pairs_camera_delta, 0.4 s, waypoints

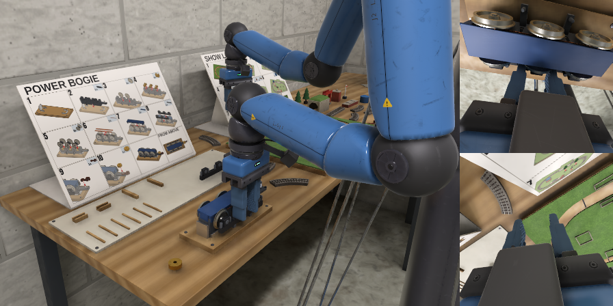R 19 -152 1288, 0 93 37, 88 -17 44, 40. L 32 114 809, 0 93 38, 61 -30 73, 32. Base. Camera 460, 0 -93 -37

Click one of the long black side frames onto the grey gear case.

R: position x=-2 y=+1 z=+1 rotation rx=-0.1 ry=+0.1 rz=-0.1 | L: position x=-1 y=-1 z=+1 rotation rx=-0.1 ry=+0.1 rz=-0.2 grip=-10 | base forward=+0 left=+0 turn_left=+0.0
